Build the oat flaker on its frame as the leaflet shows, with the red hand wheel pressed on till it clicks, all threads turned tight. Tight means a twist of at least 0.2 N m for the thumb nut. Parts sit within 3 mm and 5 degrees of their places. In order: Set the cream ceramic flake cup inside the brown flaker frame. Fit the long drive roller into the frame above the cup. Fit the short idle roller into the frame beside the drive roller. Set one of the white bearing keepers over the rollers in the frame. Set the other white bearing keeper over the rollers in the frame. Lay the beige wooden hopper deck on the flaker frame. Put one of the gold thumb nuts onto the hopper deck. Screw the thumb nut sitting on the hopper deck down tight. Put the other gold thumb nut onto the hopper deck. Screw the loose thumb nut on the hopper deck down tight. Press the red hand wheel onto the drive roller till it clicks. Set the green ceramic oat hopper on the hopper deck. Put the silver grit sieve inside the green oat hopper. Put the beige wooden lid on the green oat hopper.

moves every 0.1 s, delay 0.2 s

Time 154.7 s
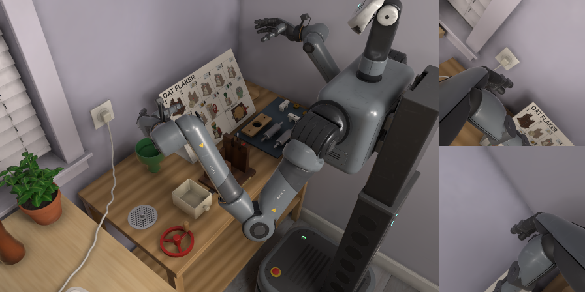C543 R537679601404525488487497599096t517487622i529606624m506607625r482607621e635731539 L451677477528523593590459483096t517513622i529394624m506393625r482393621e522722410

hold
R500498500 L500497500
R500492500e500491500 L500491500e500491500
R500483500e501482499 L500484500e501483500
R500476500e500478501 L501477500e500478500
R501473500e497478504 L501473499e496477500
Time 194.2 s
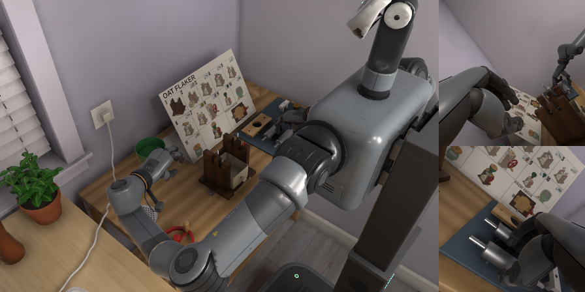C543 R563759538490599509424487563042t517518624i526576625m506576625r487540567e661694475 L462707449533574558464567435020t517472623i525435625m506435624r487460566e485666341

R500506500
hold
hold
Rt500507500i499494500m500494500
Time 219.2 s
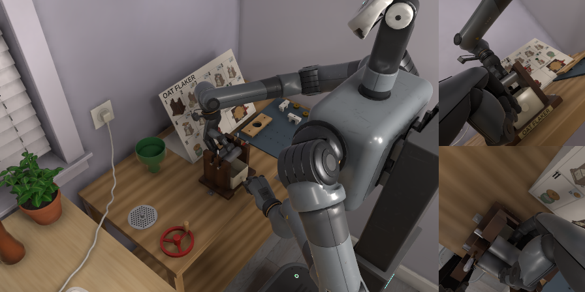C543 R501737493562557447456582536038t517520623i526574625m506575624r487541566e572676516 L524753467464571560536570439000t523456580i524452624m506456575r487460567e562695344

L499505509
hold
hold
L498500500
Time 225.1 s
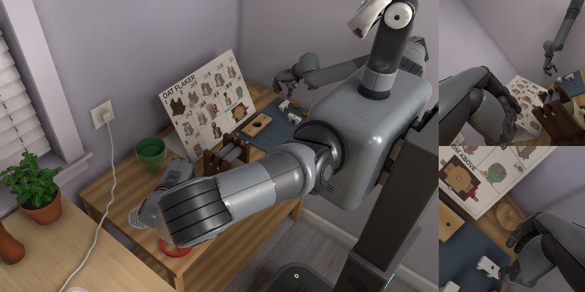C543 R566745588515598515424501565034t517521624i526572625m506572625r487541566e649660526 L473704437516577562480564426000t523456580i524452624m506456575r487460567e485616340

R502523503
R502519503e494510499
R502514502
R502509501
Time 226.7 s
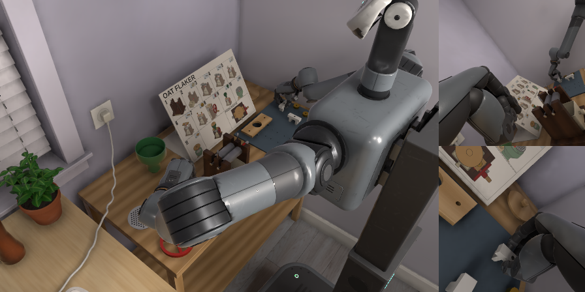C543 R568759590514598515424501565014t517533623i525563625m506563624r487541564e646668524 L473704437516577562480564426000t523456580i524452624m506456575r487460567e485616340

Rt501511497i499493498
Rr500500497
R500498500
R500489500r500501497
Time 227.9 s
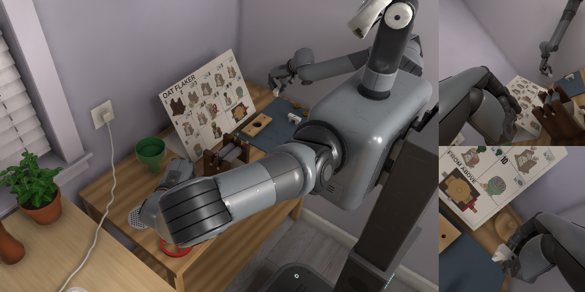C543 R556734590513598517417501556013t517533623i525562625m506563624r486542556e645655530 L473704437516577562480564426000t523456580i524452624m506456575r487460567e485616340

R465459498499490501500
R464461494500489500500
R463464489500488500500
R462468483500486500500
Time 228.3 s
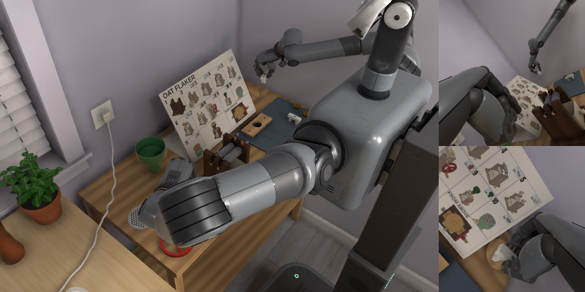C543 R540717589510598518410501543013t517533623i525562625m506563624r486542556e637650534 L473704437516577562480564426000t523456580i524452624m506456575r487460567e485616340

R462472477500485500500
R461477471500485500500e480496506
R463482467500485501500
R465487463500484501500
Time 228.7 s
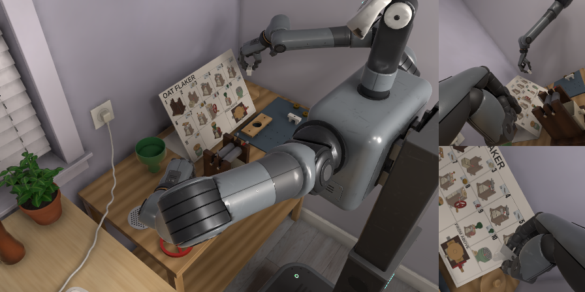C543 R523705580506598520402501522013t517533623i525562625m506563624r486542556e629648538 L473704437516577562480564426000t523456580i524452624m506456575r487460567e485616340

R466490460500484500500
R468493458500484500500
R469497456499484500500
R471500455499484500500
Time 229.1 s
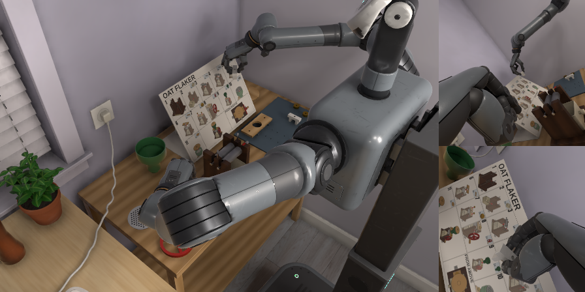C543 R508700563500598521400501497013t517533623i525562625m506563624r486542556e620649539 L473704437516577562481564426000t523456580i524452624m506456575r487460567e485616340

R473500454500484500500
R476501453500485501500e479503500
R478501452500485501500
R481502451500484500500
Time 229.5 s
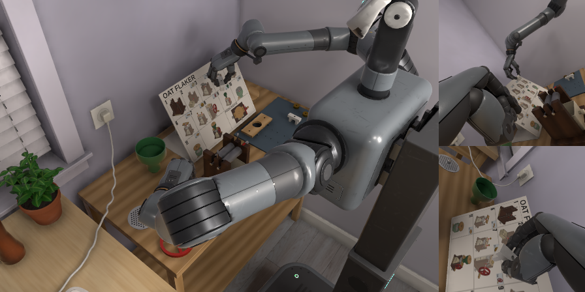C543 R495700542495598520404501474013t517533623i525562625m506563624r486542556e610652539 L473704437516577562481564426000t523456580i524452624m506456575r487460567e485616340

R484503449499484500500
R488504448499484500500
R493505448500484500500
R501507448500485500500
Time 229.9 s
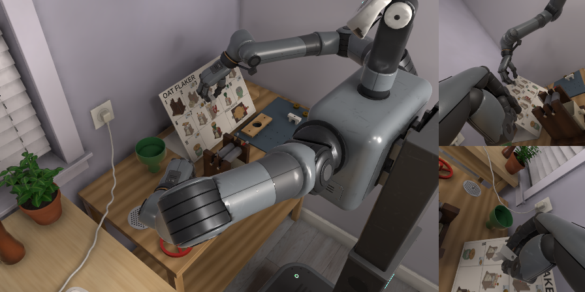C543 R488701520491598518413501451013t517533623i525562625m506563624r486542556e601655538 L473704437516577562480564426000t523456580i524452624m506456575r487460567e485616340

R507508448500486500500
R511509449499487500500
R514510451499487500500
R513511454500488501500e495506497
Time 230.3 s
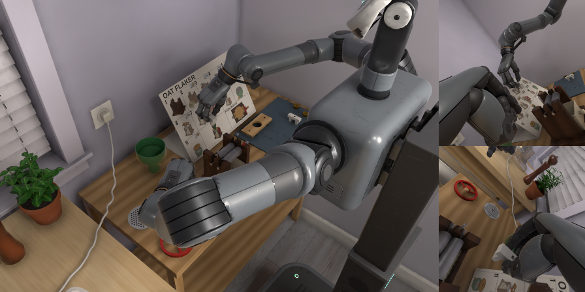C543 R490705497487598515425501434013t517533623i525562625m506563624r486542556e597658536 L473704437516577562480564426000t523456580i524452624m506456575r487460567e485616340

R511512461500490500500e494506497
R507513475500493500500
R503515488
R501510497499499500500
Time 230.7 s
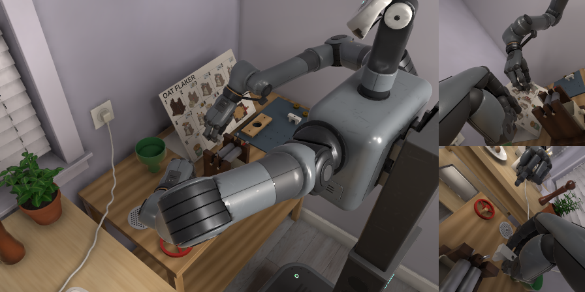C543 R494710481484598514436500423013t517533623i525562625m506563624r486542556e595662535 L473704437516577562480564426000t523456580i524452624m506456575r487460567e485616340

hold
hold
Rt502511497
hold
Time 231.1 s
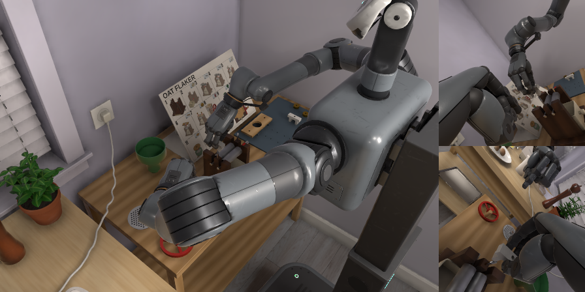C543 R494712480484598513437500422013t517533623i525562625m506563624r486542556e595663534 L473704437516577562480564426000t523456580i524452624m506456575r487460567e485616340

hold
hold
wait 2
R501506500500499500500
R502513500499498500500
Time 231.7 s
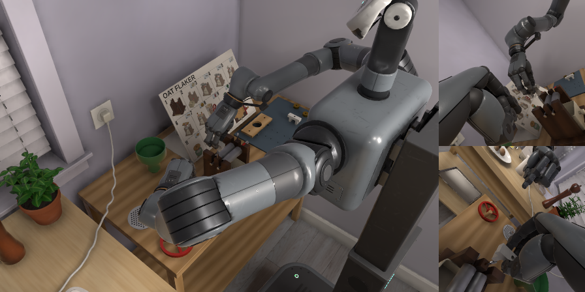C543 R494712480484598513437500422013t517533623i525562625m506562624r486542556e595663534 L473704437516577562480564426000t523456580i524452624m506456575r487460567e485616340

R503515500498498500500
R503513500498498500500
R502510500
R501508500
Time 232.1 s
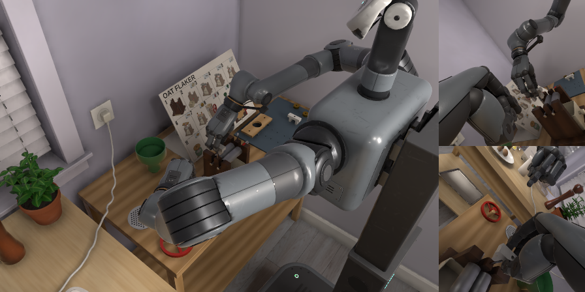C543 R495717480484598510439498421013t517533623i525562625m506562624r486542556e597665534 L473704437516577562481564426000t523456580i524452624m506456575r487460567e485616340

R500508500
R500508500
R500509500
R500511500
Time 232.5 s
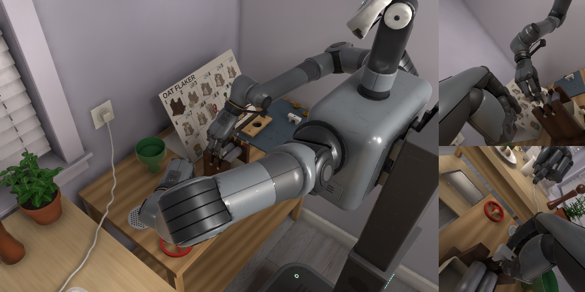C543 R496721480484598510439498420013t517533623i525562625m506562624r486542556e597667533 L473704437516577562480564426000t523456580i524452624m506456575r487460567e485616340

R500511500
R500510500
R500510500
R500509500
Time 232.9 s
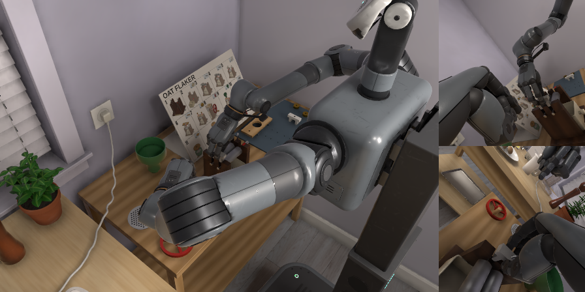C543 R496726480484598510439498421013t517533623i525562625m506562624r486542556e597669532 L473704437516577562480564426000t523456580i524452624m506456575r487460567e485616340

hold
hold
R501501500
hold
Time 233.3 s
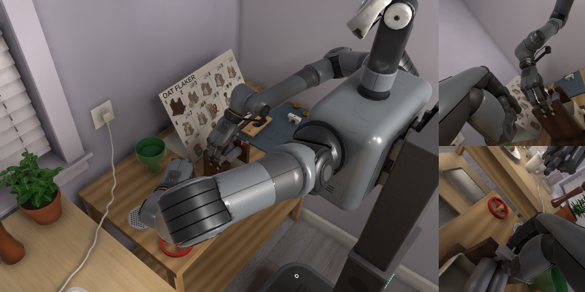C543 R495729480484598510439498421013t517532623i525562625m506562624r486542556e597670532 L473704437516577562480564426000t523456580i524452624m506456575r487460567e485616340

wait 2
Rt501505499i500496499m500498499
Rt501500500i500499500m500499500
Rt500499500i500501500m500501500
Rt500499500i500502500m500502500
R500500500t500498500i500503500m500503500
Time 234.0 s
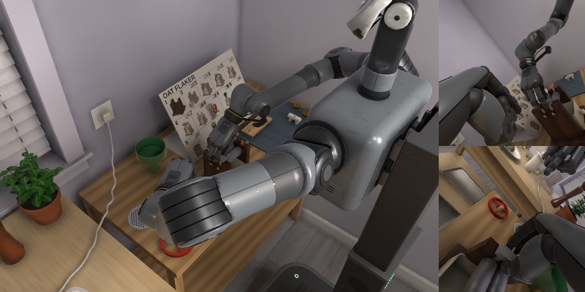C543 R496729480484598510439498421016t517531624i525563625m506563624r486542556e597670532 L473704437516577562480564426000t523456580i524452624m506456575r487460567e485616340

Rt500498500i500503500m500503500
Rt500495500i500504500m500504500r500499504
Rr500498506
Ri500502500r500498507
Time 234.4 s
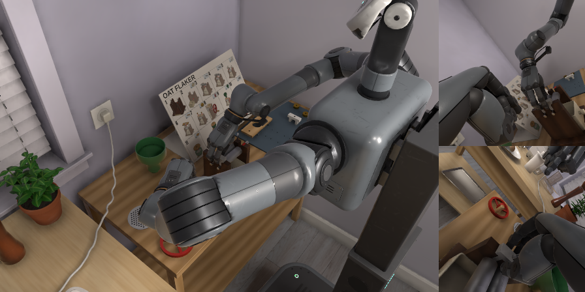C543 R496729480484598510439498421022t517528624i525567625m506567624r487542557e597670532 L473704437516577562480564426000t523456580i524452624m506456575r487460567e485616340

Rt500498500r500499506
Rr500500504
hold
R500500500r500500501
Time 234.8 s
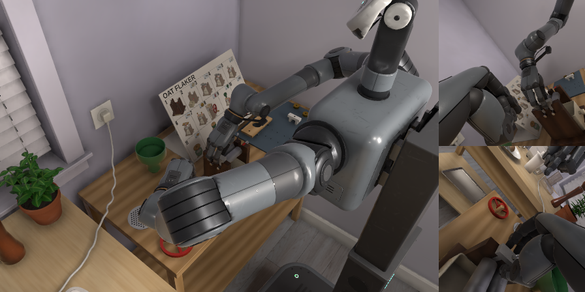C543 R496729480484598510439498421027t517525624i525569625m506568624r487540566e597670532 L473704437516577562480564426000t523456580i524452624m506456575r487460567e485616340

Rr500500501
hold
R500494500
R500482500
R500472500
R500466501500501501500
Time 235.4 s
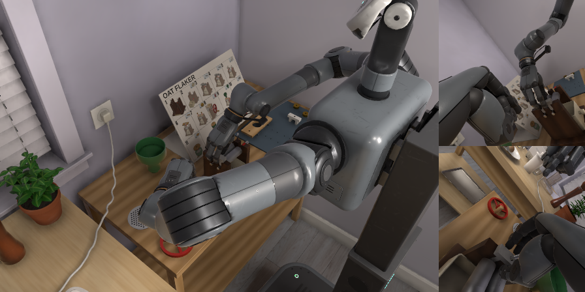C543 R496725480484598510439498421028t517525624i525569625m506568624r487540567e597668532 L473704437516577562480564426000t523456580i524452624m506456575r487460567e485616340

R501468506499505501500t500497500i500503500m500504500
R502476513498510501500
R503487519497514501500
R503495522497517502500i500501500
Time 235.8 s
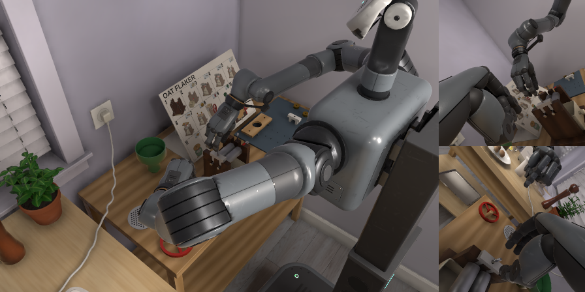C543 R496713482483598510433496425032t517523624i526571625m506571624r487540567e599664535 L473704436516577562481564426000t523456580i524452624m506456575r487460567e485616340

R502499522497518503500
R503501523497518502500
R503500522497518502500
R504500522498518502500
